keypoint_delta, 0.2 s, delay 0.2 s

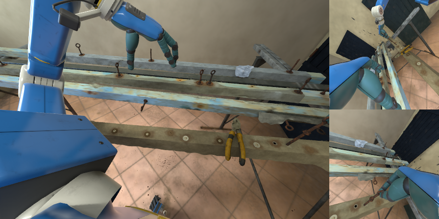R 415 244 202, -20 98 9, 77 9 63, 0, tips 9 43 123, 17 50 125, 7 45 63. L -35 166 333, 8 98 18, -100 9 -2, 96, tips 15 13 123, 21 -106 124, 4 -107 125. Camera 1508, 0 72 69, 100 0 0

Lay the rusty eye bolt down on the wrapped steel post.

R517511499499500501498500502t506506499i501495498m500500500 L498501502500499499500499499t500500500i500500499m500500500
